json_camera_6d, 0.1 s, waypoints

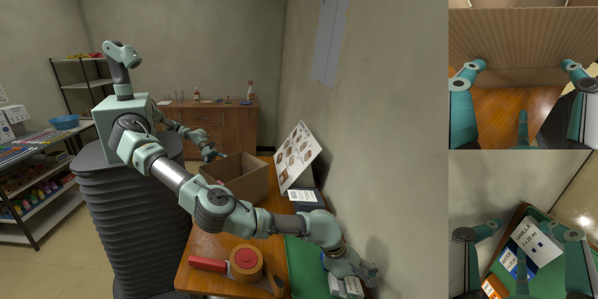R 376 387 591, 53 79 30, -83 43 35, 64, tips 0 -46 147, 31 20 146, -34 15 148. L -28 111 1059, 49 77 -41, -59 -6 -81, 135, tips 0 75 147, 66 -38 146, -65 -38 147. Base. Camera 662, -3 -90 -44
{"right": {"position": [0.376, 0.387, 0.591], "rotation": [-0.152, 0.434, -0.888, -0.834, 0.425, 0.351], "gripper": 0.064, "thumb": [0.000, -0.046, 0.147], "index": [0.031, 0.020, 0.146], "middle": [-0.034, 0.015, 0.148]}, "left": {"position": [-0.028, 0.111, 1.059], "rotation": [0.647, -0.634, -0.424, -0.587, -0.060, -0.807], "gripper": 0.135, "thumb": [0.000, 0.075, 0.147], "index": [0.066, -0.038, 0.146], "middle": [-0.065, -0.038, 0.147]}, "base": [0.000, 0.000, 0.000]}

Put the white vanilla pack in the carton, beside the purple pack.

{"right": {"position": [0.346, 0.317, 0.597], "rotation": [-0.144, 0.434, -0.889, -0.834, 0.431, 0.345], "gripper": 0.050, "thumb": [0.000, -0.047, 0.147], "index": [0.017, 0.018, 0.143], "middle": [-0.022, 0.014, 0.146]}, "left": {"position": [-0.028, 0.111, 1.059], "rotation": [0.655, -0.630, -0.418, -0.585, -0.072, -0.808], "gripper": 0.136, "thumb": [0.000, 0.075, 0.147], "index": [0.066, -0.038, 0.147], "middle": [-0.065, -0.037, 0.147]}, "base": [0.000, 0.000, 0.000]}
